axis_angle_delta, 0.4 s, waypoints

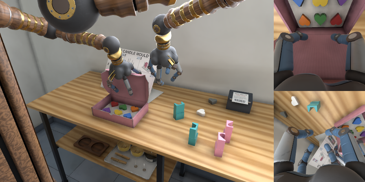R 601 -263 1026, 32 7 -95, -3 100 6, 63, tips 0 -41 179, 42 0 179, 0 41 179, -42 0 179. L 587 -44 939, 39 0 -92, -66 70 -28, 110, tips 0 65 178, 64 0 179, 0 -64 179, -64 0 179. Base. Camera -243 -589 1425, 76 44 -47, 48 -87 -4

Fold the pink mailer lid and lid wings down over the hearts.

right position: -0.2 0.0 0.1; rotation: -0.39 -0.92 0.01 0.1; gripper: 6.3; thumb: 0.0 0.0 0.0; index: 0.0 0.0 0.0; middle: 0.0 0.0 0.0; ring: 0.0 0.0 0.0
left position: -1.6 0.1 -2.1; rotation: 0.08 -1.00 0.01 3.7; gripper: 11.0; thumb: 0.0 0.0 0.0; index: 0.0 0.0 0.0; middle: 0.0 0.0 0.0; ring: 0.0 0.0 0.0
base: 0.0 0.0 0.0
